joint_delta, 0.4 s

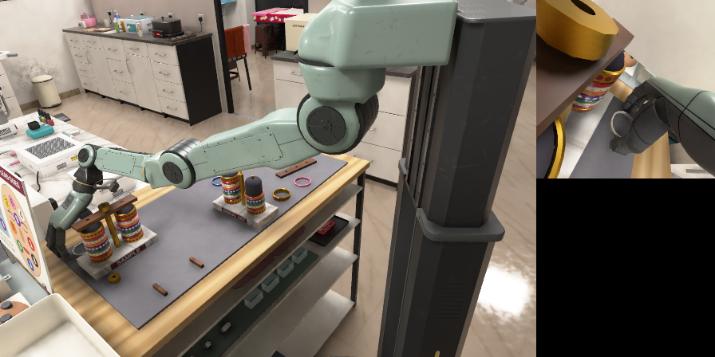R joints 22 60 28 37 -81 -80, 793 -156 27, 0 1 -100, 58 81 1, 70, tips 20 10 149, 27 99 150, 6 100 150, -16 100 146. Torso joints 578. Base. Camera 120 630 723, 12 -85 -51, -99 -10 -7

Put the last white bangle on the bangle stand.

R500505478501516494471t500514500i500488500m500488500r500488499
